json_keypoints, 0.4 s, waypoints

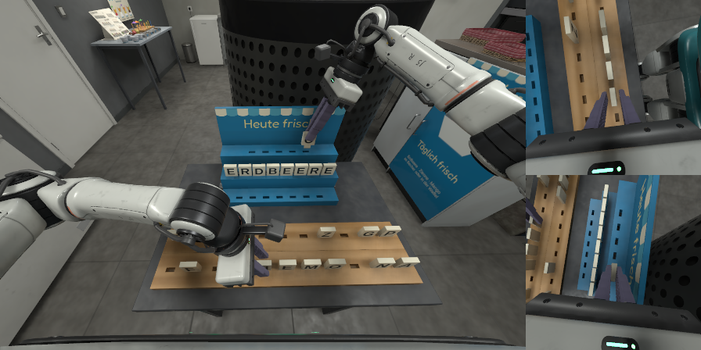R 591 -141 1044, -1 31 -95, 100 2 0, 11. L 271 1 903, 1 -31 -95, -100 -2 0, 28. Base. Head 0 48. Camera 149 0 1353, 67 0 -74, 0 -100 0
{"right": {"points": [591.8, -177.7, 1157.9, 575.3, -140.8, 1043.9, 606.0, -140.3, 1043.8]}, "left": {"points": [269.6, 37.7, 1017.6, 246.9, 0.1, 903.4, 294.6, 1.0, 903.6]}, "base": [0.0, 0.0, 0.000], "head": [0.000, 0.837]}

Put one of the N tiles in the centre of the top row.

{"right": {"points": [592.1, -178.2, 1149.6, 581.1, -141.0, 1035.6, 601.1, -140.6, 1035.5]}, "left": {"points": [270.0, 38.1, 1017.7, 246.8, 0.1, 903.7, 294.5, 0.7, 903.8]}, "head": [-0.014, 0.830]}
